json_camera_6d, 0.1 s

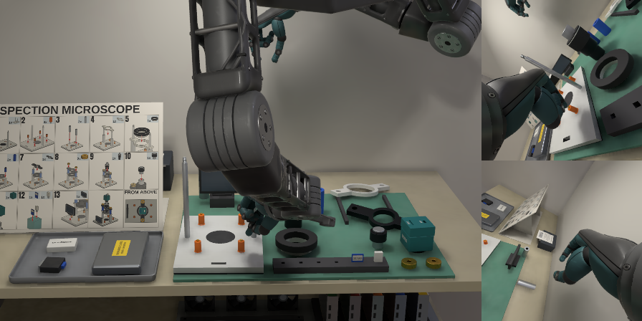R 63 -254 1695, 1 94 34, -97 -8 23, 13, tips 15 27 124, 15 67 125, 6 43 74, -10 40 66. L 17 143 1410, -45 72 53, 13 64 -76, 0, tips 21 -44 80, 17 -48 124, 6 -43 75, -10 -40 66. Base. Camera 701, -1 -94 -35
{"right": {"position": [0.063, -0.254, 1.695], "rotation": [-0.246, 0.333, -0.910, -0.969, -0.079, 0.233], "gripper": 0.013, "thumb": [0.015, 0.027, 0.124], "index": [0.015, 0.067, 0.125], "middle": [0.006, 0.043, 0.074], "ring": [-0.010, 0.040, 0.066]}, "left": {"position": [0.017, 0.143, 1.410], "rotation": [0.882, 0.274, 0.383, 0.132, 0.638, -0.759], "gripper": 0.000, "thumb": [0.021, -0.044, 0.080], "index": [0.017, -0.048, 0.124], "middle": [0.006, -0.043, 0.075], "ring": [-0.010, -0.040, 0.066]}, "base": [0.000, 0.000, 0.000]}

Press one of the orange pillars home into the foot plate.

{"right": {"position": [0.063, -0.254, 1.695], "rotation": [-0.246, 0.333, -0.910, -0.969, -0.079, 0.233], "gripper": 0.013, "thumb": [0.015, 0.027, 0.124], "index": [0.015, 0.067, 0.125], "middle": [0.006, 0.043, 0.074], "ring": [-0.010, 0.040, 0.065]}, "left": {"position": [0.013, 0.140, 1.412], "rotation": [0.886, 0.132, 0.445, 0.274, 0.624, -0.732], "gripper": 0.000, "thumb": [0.021, -0.044, 0.080], "index": [0.017, -0.048, 0.125], "middle": [0.006, -0.043, 0.075], "ring": [-0.010, -0.040, 0.066]}, "base": [0.000, 0.000, 0.000]}
